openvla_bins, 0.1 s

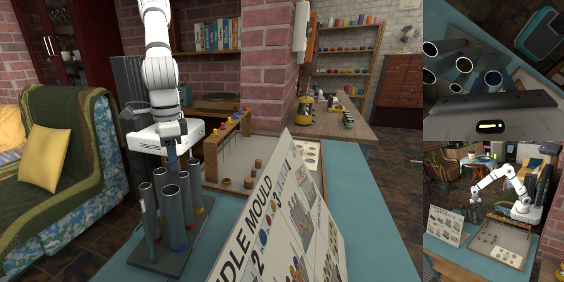R -101 58 546, 5 92 39, -27 -36 89, 37. Base. Camera 416, -5 -92 -39

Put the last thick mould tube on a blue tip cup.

128 128 128 128 128 128 110 128 128 128
